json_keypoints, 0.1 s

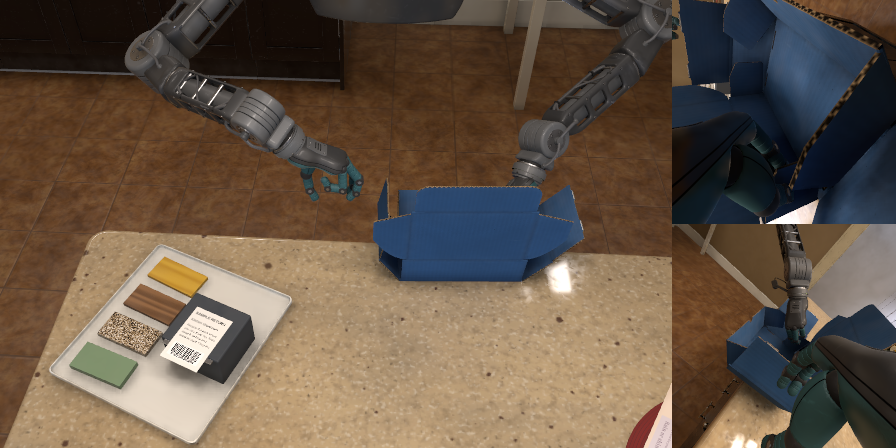R 473 -80 167, 9 11 -99, -8 99 10, 52, tips 15 13 124, 23 80 125, 7 80 125, -10 40 66. L 493 274 54, 69 28 -67, -23 96 16, 0, tips 12 -40 123, 21 -53 125, 6 -50 125, -10 -43 56. Base. Camera 1453 26 1150, -67 -7 -74, -8 100 -2
{"right": {"points": [462.5, -92.6, 286.1, 475.9, -115.6, 163.7, 470.2, -44.2, 170.8], "thumb": [15.0, 13.0, 124.1], "index": [23.5, 80.2, 125.4], "middle": [6.7, 79.8, 124.9], "ring": [-10.0, 40.2, 65.8]}, "left": {"points": [410.0, 239.8, 134.0, 490.4, 283.3, 55.7, 495.1, 264.1, 52.4], "thumb": [12.1, -39.6, 123.2], "index": [20.6, -53.1, 124.8], "middle": [6.2, -49.6, 124.6], "ring": [-10.2, -43.3, 56.0]}, "base": [0.0, 0.0, 0.000]}

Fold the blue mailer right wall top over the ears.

{"right": {"points": [464.9, -137.6, 262.2, 478.3, -158.9, 139.4, 472.5, -87.1, 147.8], "thumb": [15.0, 12.9, 124.1], "index": [23.7, 80.5, 124.7], "middle": [6.8, 80.2, 125.3], "ring": [-10.0, 40.6, 66.2]}, "left": {"points": [408.8, 245.3, 128.7, 488.1, 289.3, 49.5, 492.9, 270.2, 46.2], "thumb": [12.9, -75.1, 103.2], "index": [19.5, -34.8, 115.9], "middle": [4.2, -29.9, 111.2], "ring": [-10.2, -42.9, 56.0]}}
